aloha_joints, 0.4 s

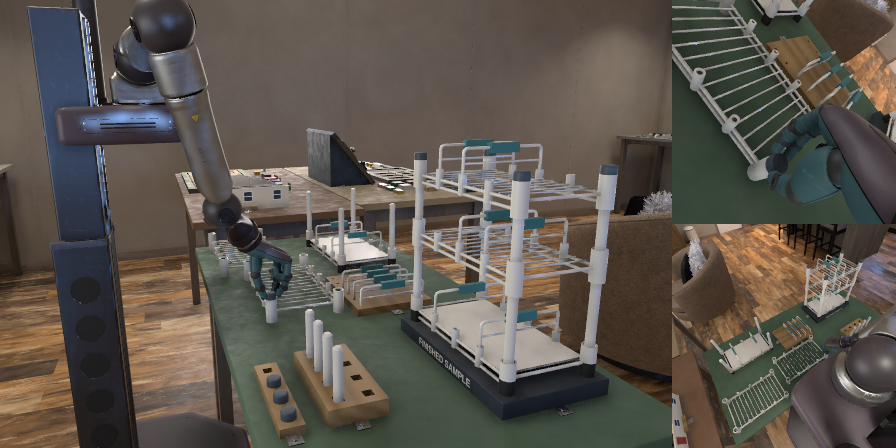R joints 83 86 16 106 -83 -20 -22, 288 -207 71, 0 0 -100, 92 39 0, 17, tips 15 30 124, 24 62 126, 6 63 125, -10 40 63, -21 39 57. Torso joints 887. Base. Camera 83 -1282 481, 31 92 -23, 95 -32 -1
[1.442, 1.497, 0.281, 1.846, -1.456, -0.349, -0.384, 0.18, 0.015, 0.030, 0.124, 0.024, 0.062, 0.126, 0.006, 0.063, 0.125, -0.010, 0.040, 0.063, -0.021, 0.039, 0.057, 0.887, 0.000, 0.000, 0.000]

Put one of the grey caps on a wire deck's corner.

[1.442, 1.481, 0.283, 1.860, -1.455, -0.348, -0.379, 0.02, 0.016, 0.042, 0.122, 0.022, 0.054, 0.124, 0.006, 0.058, 0.123, -0.010, 0.040, 0.058, -0.021, 0.039, 0.053, 0.887, 0.000, 0.000, 0.000]
